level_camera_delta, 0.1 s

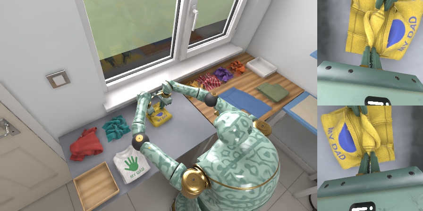R 69 1007 765, -17 98 -14, -60 1 80, 5. L -16 1009 705, 17 98 12, 59 0 -80, 4. Base. Camera 1049, 4 79 61, 100 -5 0

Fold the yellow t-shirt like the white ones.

R501500499500500499515 L501500499500500500510 B500500500
